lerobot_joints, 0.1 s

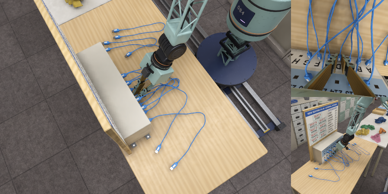R joints -9 50 116 15 -16 -7, 871 106 68, 50 0 -87, 0 100 1, 15. Torso joints 194. Camera 1017 463 1093, -15 -30 -94, -86 51 -2
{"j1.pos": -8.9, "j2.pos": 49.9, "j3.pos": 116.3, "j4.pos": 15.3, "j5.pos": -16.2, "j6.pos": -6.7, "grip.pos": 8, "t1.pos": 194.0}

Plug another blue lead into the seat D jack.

{"j1.pos": -8.8, "j2.pos": 50.2, "j3.pos": 114.8, "j4.pos": 16.0, "j5.pos": -15.4, "j6.pos": -7.6, "grip.pos": 0, "t1.pos": 193.9}
